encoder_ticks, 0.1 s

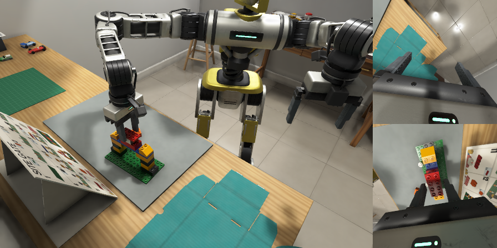R joints 103 59 -105 89 -83 86 -35, 480 -343 149, 0 1 -100, 90 -45 0, 44. L joints 114 30 -99 78 -70 98 -132, 499 157 286, 0 0 -100, 0 100 0, 110. Torso joints 385. Base. Camera 991 -116 661, -75 -7 -66, -13 99 3
3218,2715,859,3057,1103,3032,1655,44,3351,2391,927,2937,1250,3165,544,110,385,0,0,2048

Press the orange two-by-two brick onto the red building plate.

3218,2714,859,3056,1104,3033,1654,44,3350,2392,927,2937,1250,3165,544,110,385,0,0,2048
